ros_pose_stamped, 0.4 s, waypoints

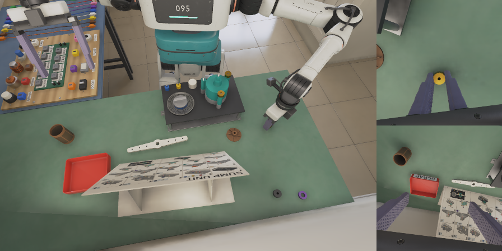R 418 -321 1124, 46 14 -88, -30 95 0, 128. L 399 370 815, 0 0 -100, -71 71 -1, 23. Base. Camera 800 94 1572, -44 -7 -90, -9 100 -3
right_pose: {position: {x: 0.4181, y: -0.3205, z: 1.1243}, orientation: {x: -0.146, y: 0.958, z: 0.036, w: 0.245}}
right_gripper: {position: 0.1280}
left_pose: {position: {x: 0.3989, y: 0.3704, z: 0.8151}, orientation: {x: -0.383, y: 0.924, z: -0.002, w: 0.001}}
left_gripper: {position: 0.0230}
base: {forward: 0.0000, left: 0.0000, turn_left: 0.000}

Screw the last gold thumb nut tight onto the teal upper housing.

left_pose: {position: {x: 0.3990, y: 0.3704, z: 0.8261}, orientation: {x: -0.384, y: 0.924, z: -0.003, w: 0.002}}
left_gripper: {position: 0.0122}
base: {forward: 0.0001, left: 0.0000, turn_left: 0.000}
